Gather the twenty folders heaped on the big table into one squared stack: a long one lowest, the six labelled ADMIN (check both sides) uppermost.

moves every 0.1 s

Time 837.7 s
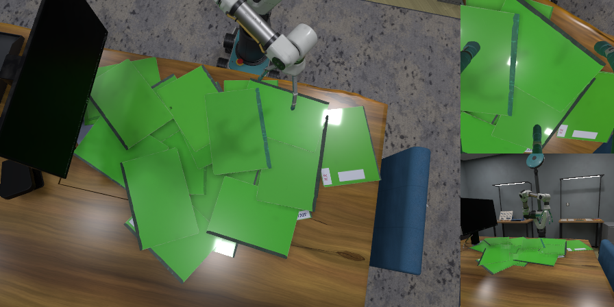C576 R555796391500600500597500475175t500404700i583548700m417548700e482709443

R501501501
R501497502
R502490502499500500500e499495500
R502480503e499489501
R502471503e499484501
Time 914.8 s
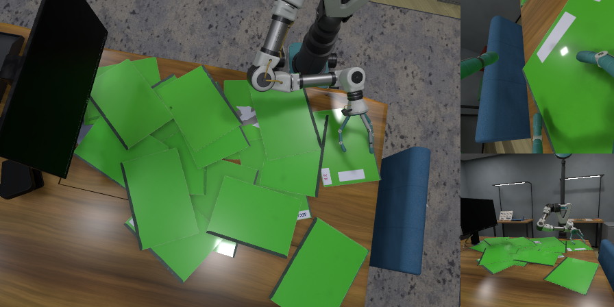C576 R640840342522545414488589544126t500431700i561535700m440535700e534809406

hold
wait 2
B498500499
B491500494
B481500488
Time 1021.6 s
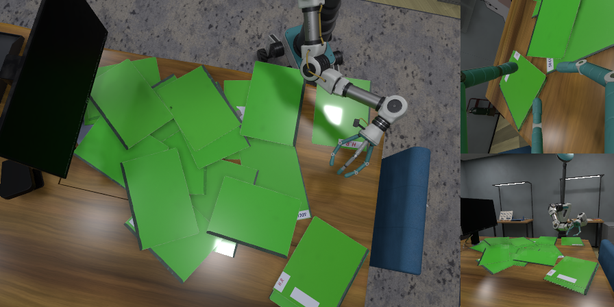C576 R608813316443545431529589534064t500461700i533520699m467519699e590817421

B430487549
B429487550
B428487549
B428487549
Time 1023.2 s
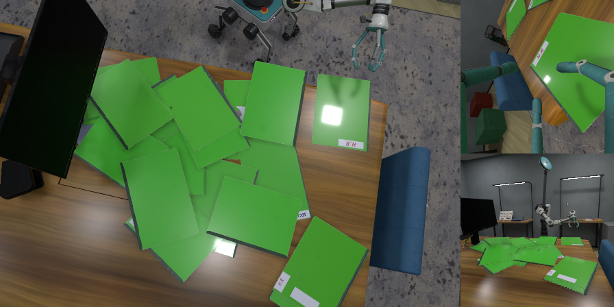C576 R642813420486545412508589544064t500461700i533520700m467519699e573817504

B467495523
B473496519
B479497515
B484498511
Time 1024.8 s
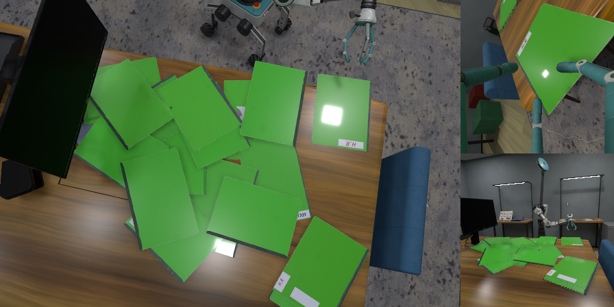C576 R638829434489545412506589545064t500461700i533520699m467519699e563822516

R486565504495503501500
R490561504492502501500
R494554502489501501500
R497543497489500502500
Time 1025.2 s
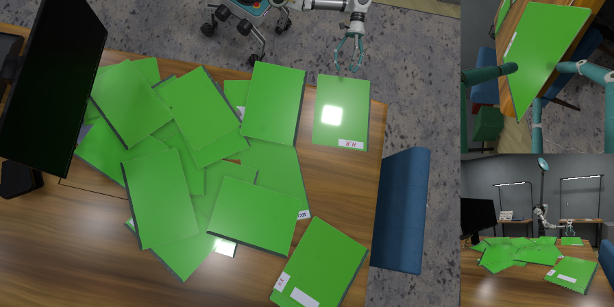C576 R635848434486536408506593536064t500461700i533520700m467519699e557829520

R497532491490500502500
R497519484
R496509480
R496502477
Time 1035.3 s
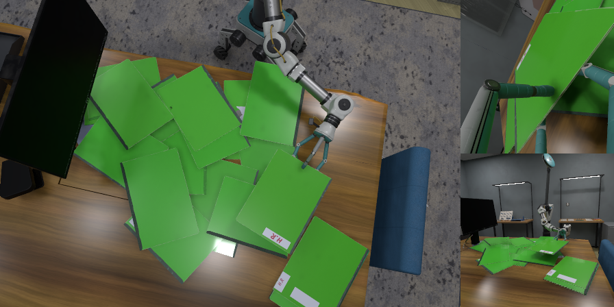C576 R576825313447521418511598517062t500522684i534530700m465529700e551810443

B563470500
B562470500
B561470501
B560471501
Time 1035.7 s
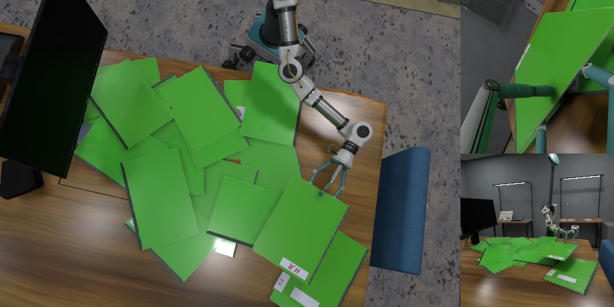C576 R591825286447521417511598517062t500522684i534530700m465529700e565810416

B557472501
B553474500
B549476500
B545479500
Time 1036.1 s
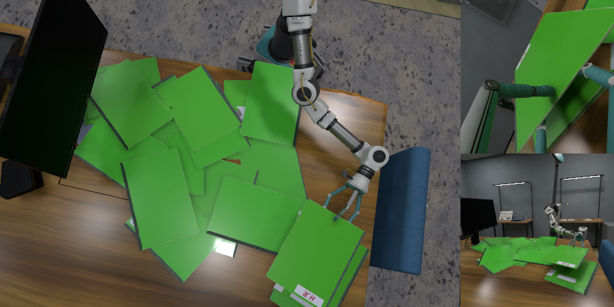C576 R603825263447521417511598517062t500522684i534530700m465529700e578810393

B539482501
B532485501
B525487500
B518491500
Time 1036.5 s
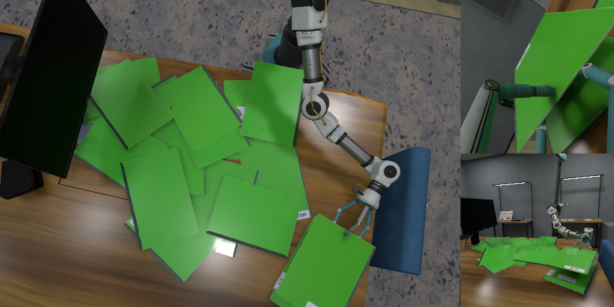C576 R610825250447521417511598517062t500522684i534530700m465529700e586810378

B511494500
hold
hold
R499500502
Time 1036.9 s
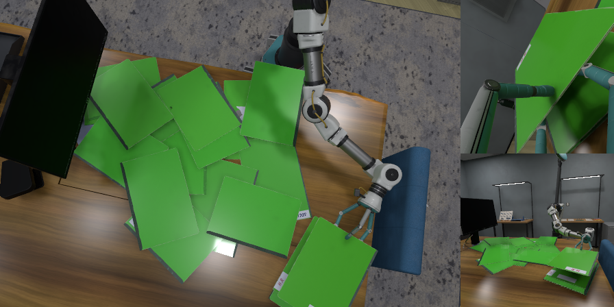C576 R611825248448520417511598517062t500522684i534530700m465529700e587810375

R499510500500501500500
R498523497
R496532495501502500500
R496536495501502500500
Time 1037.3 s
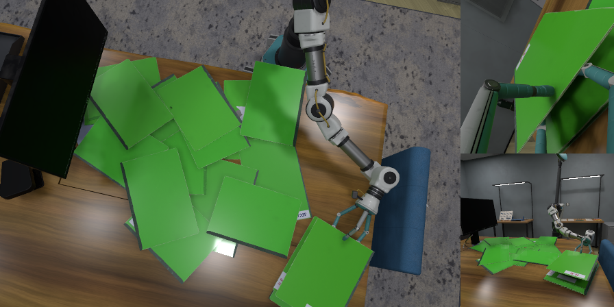C576 R610833247446521419512598518062t500522684i534530700m465529700e591810376

R497532497
R498525500
R499514502
R499506502
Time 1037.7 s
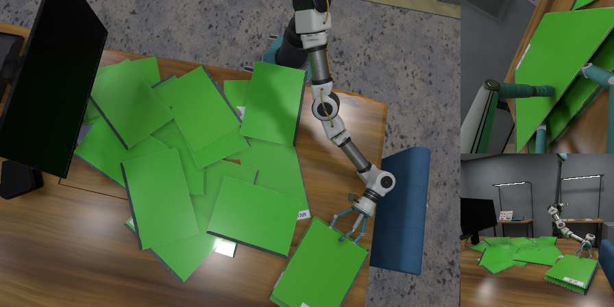C576 R610841246445522419512598518062t500522684i534530700m465529700e596810377

hold
hold
hold
Rt500486509i505503500m497502500
Rt500481510i509505500m496503500
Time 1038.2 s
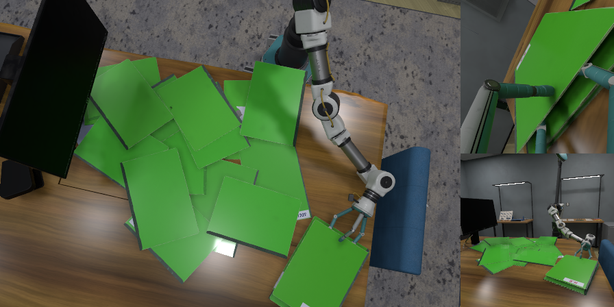C576 R610841246445522419512598519061t500521685i534530700m465529700e597810377

Rt500480510i512507500m494504500
R500499502500500500500t500488505i505503500m495503500
Rt500501500i498499500m497500500
Rt500506498i492496500m502496500
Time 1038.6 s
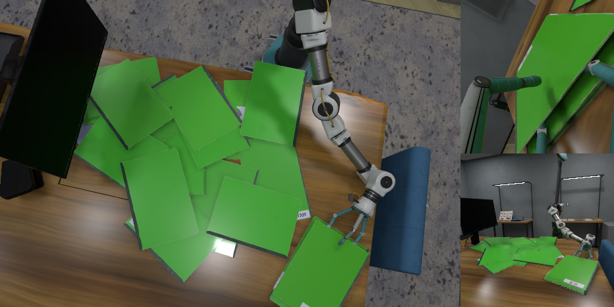C576 R610841246445522419512598519060t500501695i543535700m459534700e597810377

Rt500507497i494497500m506493500
Rt500504498i497498500m510491500
Rt500502499m511492499
hold
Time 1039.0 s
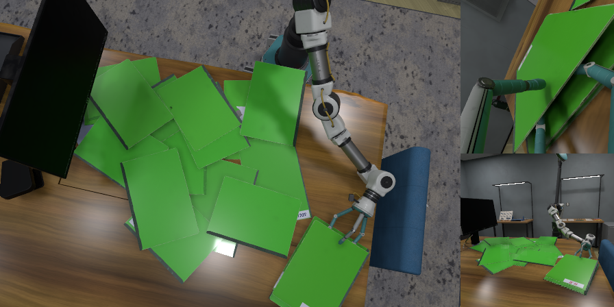C576 R610841246445522419512598519053t500508692i538532700m468526700e597810377

Rm502501500
Rm494507501
Rm487512501
Rm483513500
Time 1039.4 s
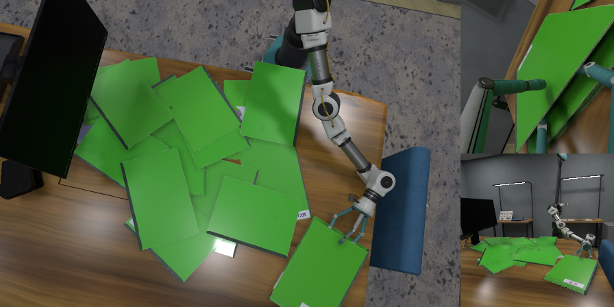C576 R610841246445522419512598519057t500509692i538532700m465532701e597810377

Rm487508499
R499499502501500499500m498501500
R498499501508500494500m504499500
R498497501515500490500t500499500i501500500m506499500
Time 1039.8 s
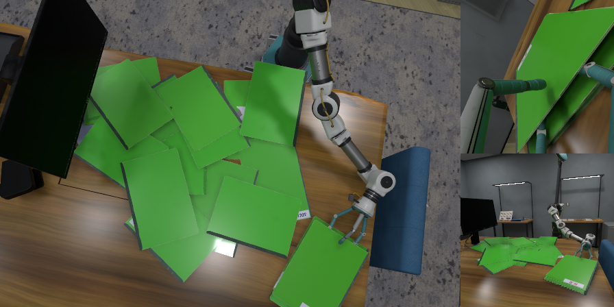C576 R610841246446525420514597521063t500509692i538532700m457534701e596810377

R500494503519500487500t500498500i501501500m503501500
R503493507518500487500t500497500i502501500m500502500
R508493513515500490500t500497500i503502500m498502500
R511492518511500492500t500491502i507501500m494501500
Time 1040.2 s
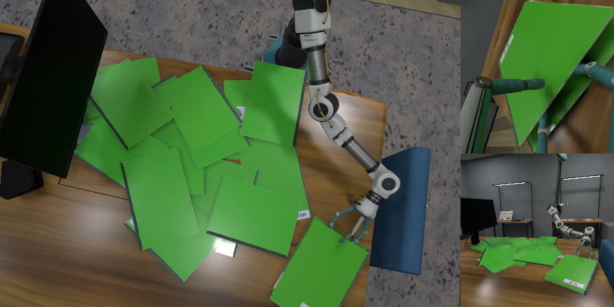C576 R611841248451548427527588540061t500506692i539534700m460535701e593808375

R513482521510500494500t500474506i514501500m487501500
R514471524509499494500t500462506i520503499m483501499
R512458530508494495500t500457505i520504499m480503499
R509452539507487496500t500467502i510502499m488502499
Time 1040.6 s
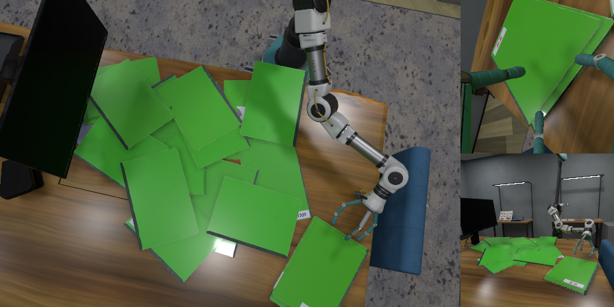C576 R616834256456559432532581550102t500466699i560537699m442537700e591809375

R503460548503479498500i502499500m495500499e452525511
R499471554499472500500t500492500i496497500m501498499e435532520
R496482558496468502500i496497500m503498500e422533526
R494486560494466502500i496497500m503498500e415525529
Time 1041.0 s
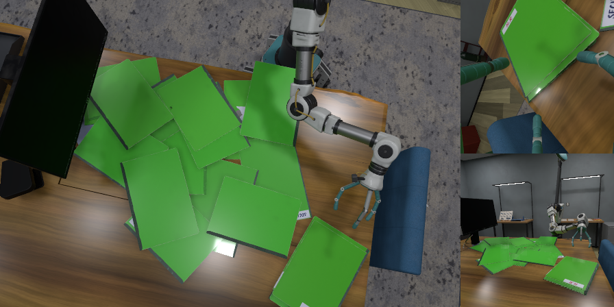C576 R618823272478560423517580558117t500447699i560535699m438536699e571819381

R495487561494464501500i496498500m504497500e413516533
R496487561493464501500i496498500m504497500e414509537
R496487560493464500500i496498500m504497500e418503541
R496488559494464499500i496497500m504498500e424500545
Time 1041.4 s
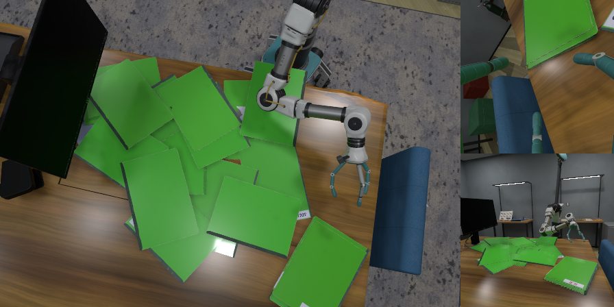C576 R618818291512554417493584554110t500447699i555532699m442533699e542824393

R496487558494464498500i496497500m504498500e429497549
R496487557494464498500i496497500m504498500e435493550
R496488549495469498500i496498500m504498500e446490544
R497490540496475498500i496498500m504498500e458487535
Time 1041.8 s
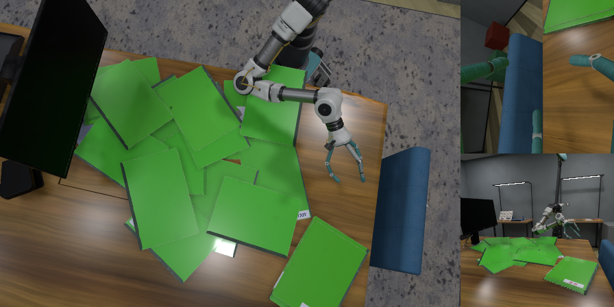C576 R619814310546548425475588541102t500447699i551529699m447531699e520823410

R499493525497484498500i496498500m504498500
Ri497498500m504497500
R500500505m504497500
Rm503498500
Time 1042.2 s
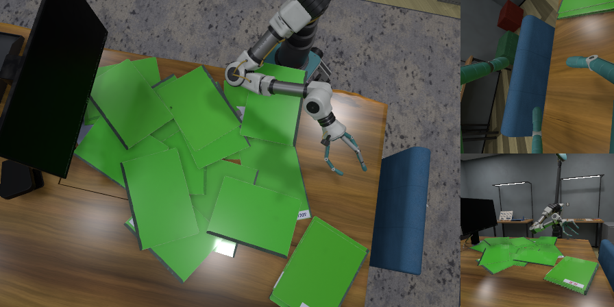C576 R620812316557546431471589535096t500447699i547527699m452528699e513820416

Rm502499500
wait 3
R501501501
R501501500
hold
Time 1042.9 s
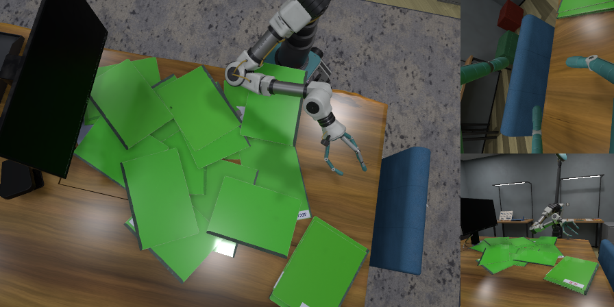C576 R620812316557546431471589535094t500447699i547527699m453527699e513821416

hold
hold
hold
B500503497
B499509491
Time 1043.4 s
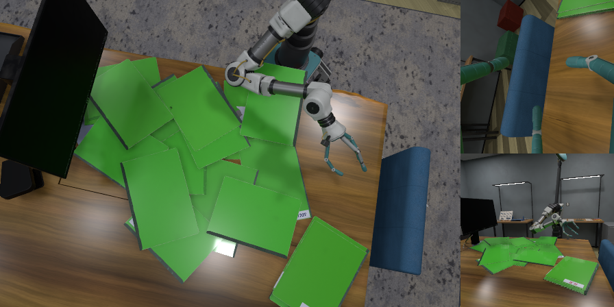C576 R619813316556546431471589535094t500447699i547527699m453527699e513820416

B498517484
B496525476
B495533469
B494540463
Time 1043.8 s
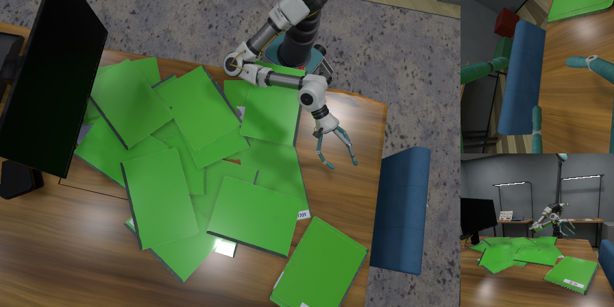C576 R611813324552546428474589537094t500447699i547527699m453527699e512821431

B494545457
B493550451
B493555446
B492560442
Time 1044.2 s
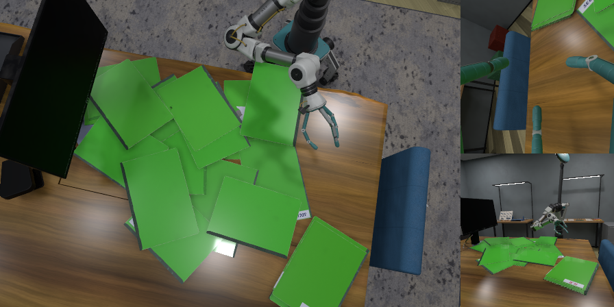C576 R596812343540546421479589541094t500447699i547527699m453527699e514821463

B492564438
B492567435
B492568434
B492569433
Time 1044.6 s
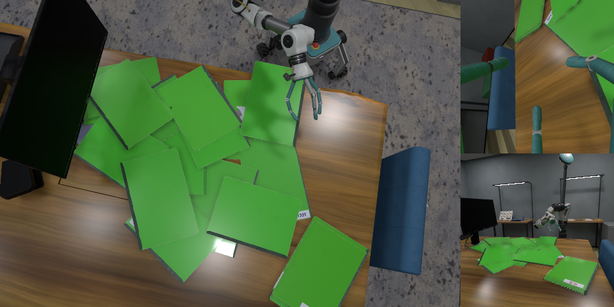C576 R580812370524546414488589544094t500447699i547527699m453527699e522820504

B492569433
B492569434
B492567436
B492565438
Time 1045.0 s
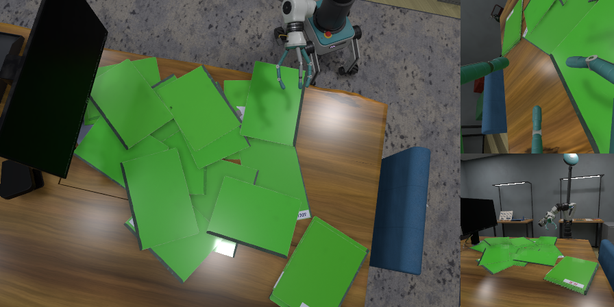C576 R569812402506546411497589545094t500447699i547527699m453527699e540820545

B493561441
B493557445
B493552449
B494546455
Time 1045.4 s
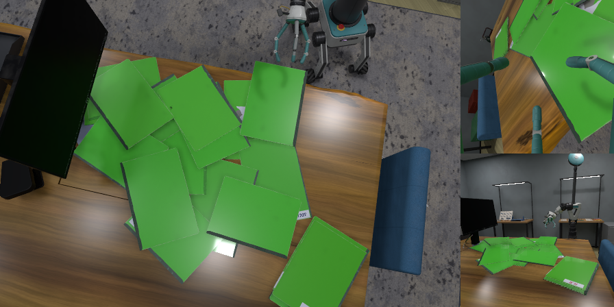C576 R565812430491546411505589545094t500447699i547527699m453527699e561820575

B495540461
B495534467
B496527474
B497519482
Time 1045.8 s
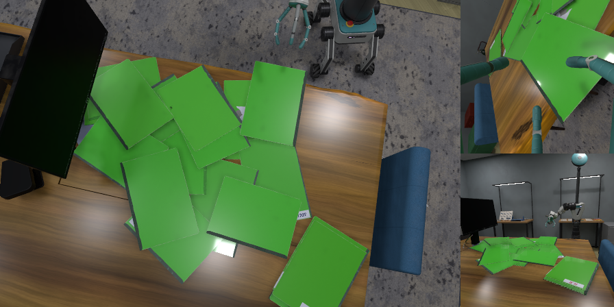C576 R565812447482545413509589545094t500447699i547527699m453527699e576820592

B498511489
hold
hold
hold
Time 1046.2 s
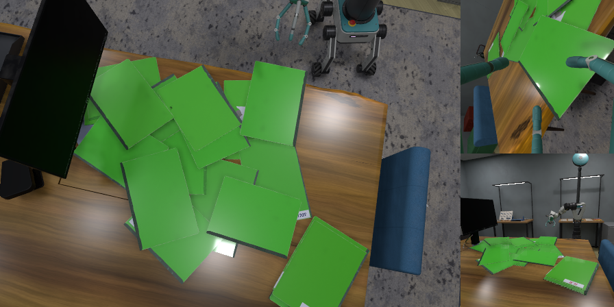C576 R565813450480546413510589544094t500447699i547527699m453527699e579820595

hold
hold
hold
hold
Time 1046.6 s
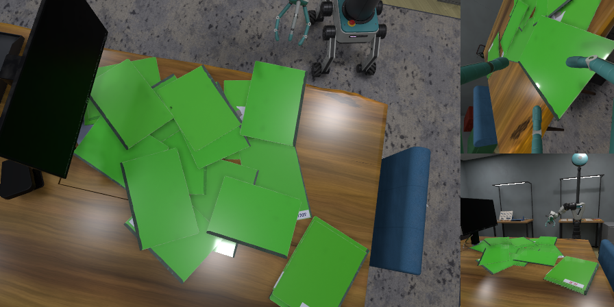C576 R564813450480546413510589544094t500447699i547527699m453527699e579820595

hold
hold
R501502501t500501500i499500500m501500500
R501513500t500506500i494497500m506497500
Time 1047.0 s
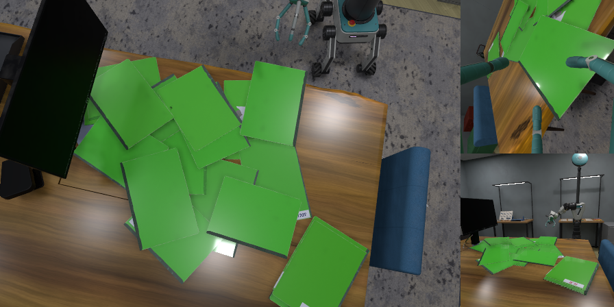C576 R565813450480546413510589544093t500447699i546527699m454527699e579821595

R500528500t500512500i489494500m510494500e504500510
R499547499500499500500t500512500i489494500m510494500e507501516
R498560499t500504500i495497500m505497500
R498567499497498501500t500515498i482490497m519489497e519511517
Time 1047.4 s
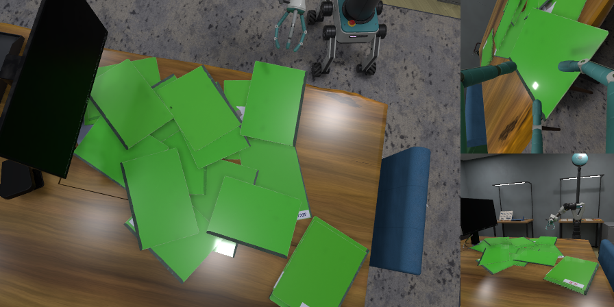C576 R564828449481546413510589545070t500459699i536521699m464521699e582822599

R499566499495499501500t500502500i498499500m503499500e524515516
R500561501491499502500t500512498i486492498m513492498e531520515
R501553501488499503500t500494501i507504502m493504502e534522511
R500543496488500503500
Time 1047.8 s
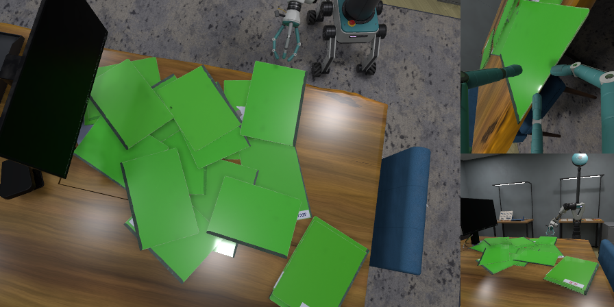C576 R563848448481536409507593535053t500466699i528516699m472516699e592829604

R499531490490500502500
R499518483m497502500
R497509479497500501500
R496503477
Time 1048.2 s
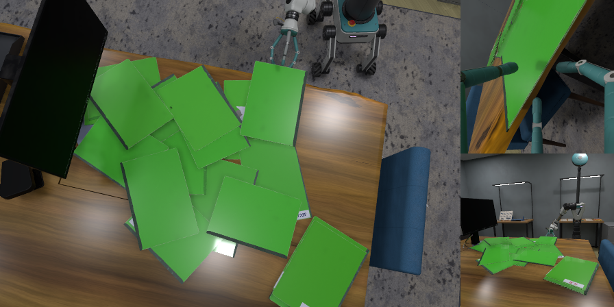C576 R563853442480529406506596529064t500461699i533519700m467519700e599835600

R495500477
R496497480
R497494484
R498490491
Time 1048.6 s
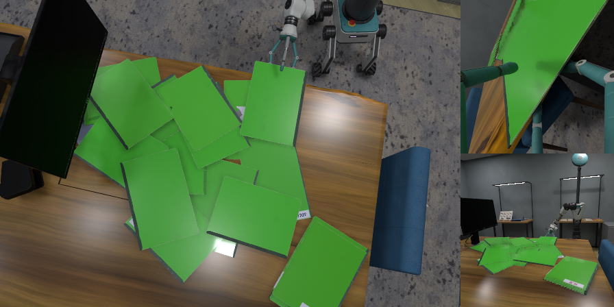C576 R561852436480529406506596529064t500461699i533519700m467519700e597836593

R500489496
hold
hold
R501498501
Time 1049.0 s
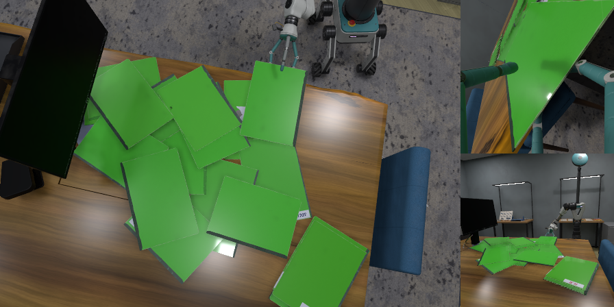C576 R561850435480529407506596529064t500461699i533519700m467520700e595835592

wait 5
R501499501
Rm499499500
hold
hold
Rt500514500
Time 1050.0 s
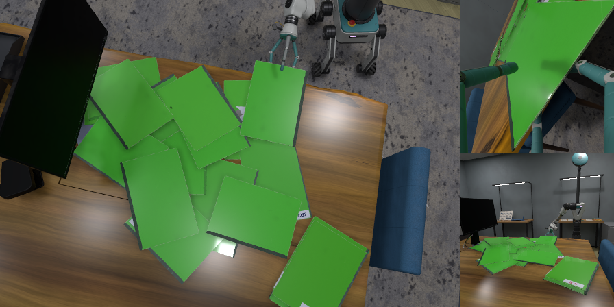C576 R561850435480529407506596529065t500461699i533519700m466520700e595835592

Rt500513500m500499500
Rt500522495
Rt500521494
Rt500521493
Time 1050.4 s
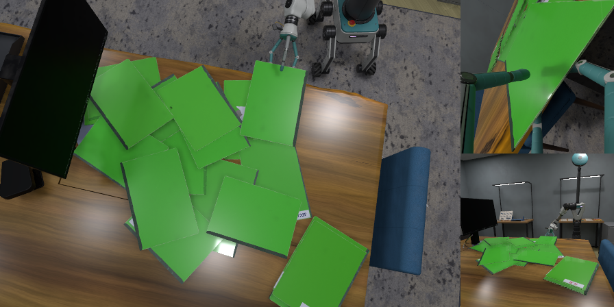C576 R561850435480529407506596529049t500485695i533519700m466520700e595835592

Rt500517495
Rt500516495
Rt500514496
Rt500514495
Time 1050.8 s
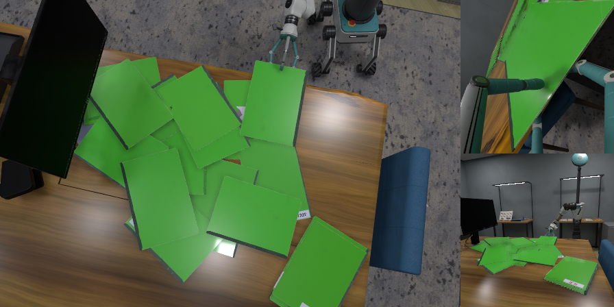C576 R561850435480529407506596529044t500507689i533519700m466520700e595835592

Rt500513495
Rt500514494
Rt500515493
Rt500516491
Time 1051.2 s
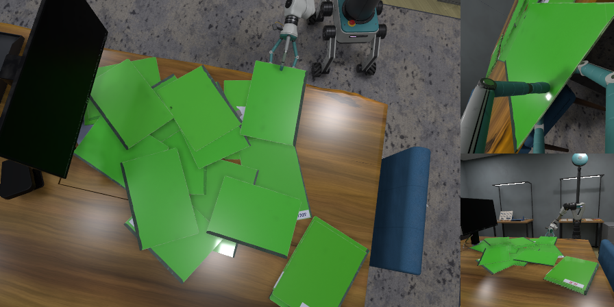C576 R561849435480529406506596529052t500515687i533523700m466524700e595835592

Rt500517489m500494500
Rt500518488
R501500502t500518488
R501493502
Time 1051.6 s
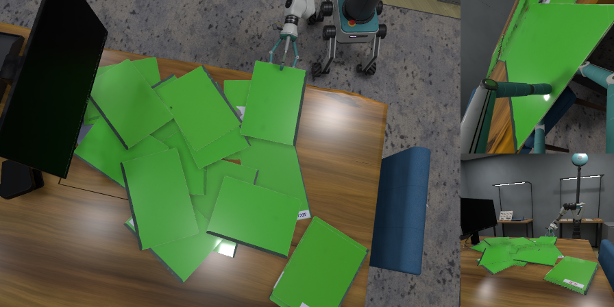C576 R561849435480529406506596528056t500518686i534525700m466526700e595835592

R501483502500500500500e490493501
R502469500497500500500e490493500
R507460497495500500500e493496497
R524459487495500500500e502505486
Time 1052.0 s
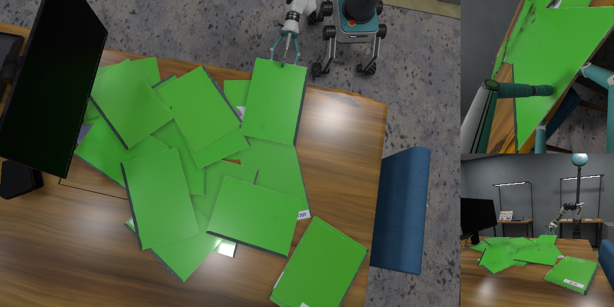C576 R561841435480527406506596526060t500521684i534528700m465528700e593834592

R542462477e512515472
R556467468497500501500e521521460
R561470465e526522454
R564472464497500501500e528521450
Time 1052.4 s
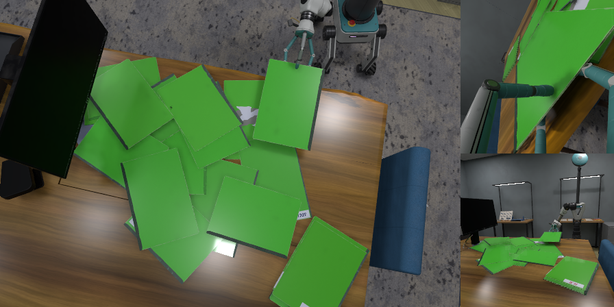C576 R577829425480524405505597523061t500521684i534530700m465528700e600840581

R564472464e530518447
R565475464e533516446
R566478463498500500500e538513446
R567485463e543511448
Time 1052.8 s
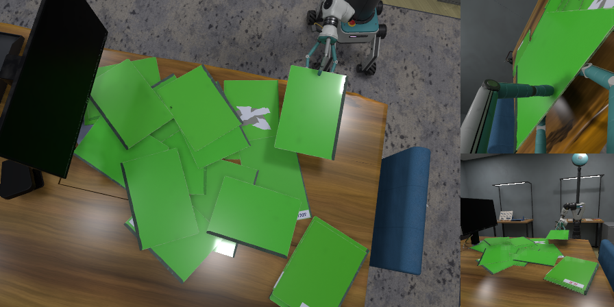C576 R599821413479522405505597522061t500521684i534530700m465528700e612846563

R567492462498500500500e548508451
R568500462e551506456
R567507463e553504461
R566512464e553501467
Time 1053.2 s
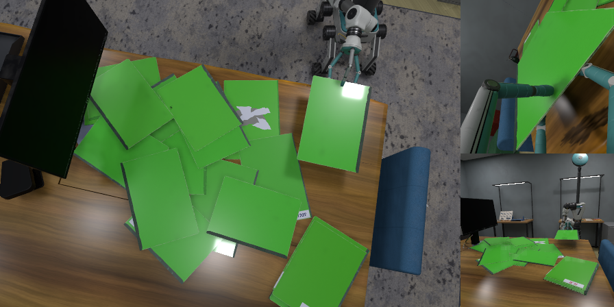C576 R621820400479521405505598521061t500521684i534530700m465528700e629849548

R561515467e550498472
R551513473
R538511480
R523506488
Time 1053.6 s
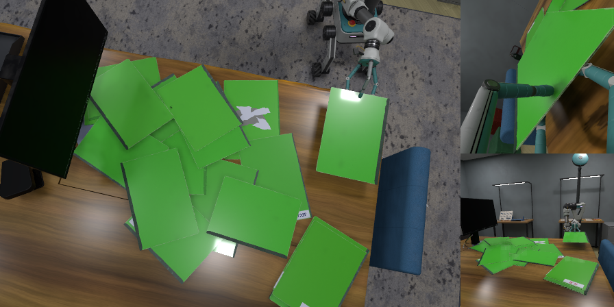C576 R639824390479521405505598521061t500521684i534530700m465528700e644848540

R511504495
hold
hold
R501500501499500501500
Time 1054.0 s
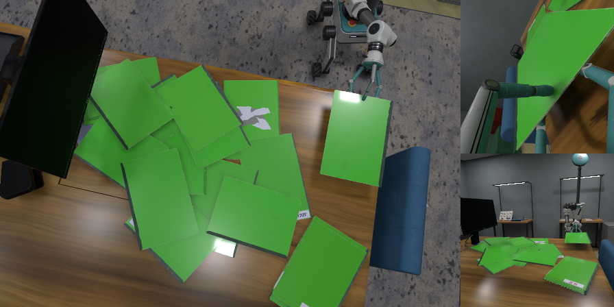C576 R641825388479521405505598521061t500521684i534530700m465528700e646848539

hold
hold
hold
R500512501
R500526502500500501500
